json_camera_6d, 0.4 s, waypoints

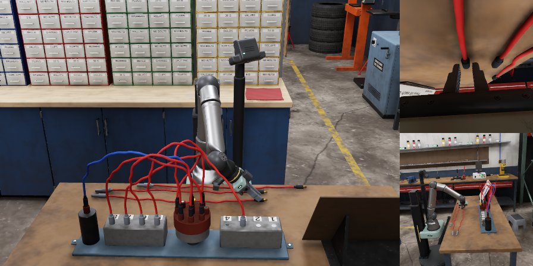R 225 245 1637, 72 64 28, 0 -40 92, 21. Base. Camera 917, -2 -91 -41
{"arm": {"position": [0.225, 0.245, 1.637], "rotation": [-0.693, 0.661, 0.286, -0.001, -0.398, 0.918], "gripper": 0.021}, "base": [0.000, 0.000, 0.000]}

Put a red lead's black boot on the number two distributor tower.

{"arm": {"position": [0.228, 0.256, 1.642], "rotation": [-0.693, 0.662, 0.285, 0.000, -0.396, 0.918], "gripper": 0.021}, "base": [0.000, 0.000, 0.000]}
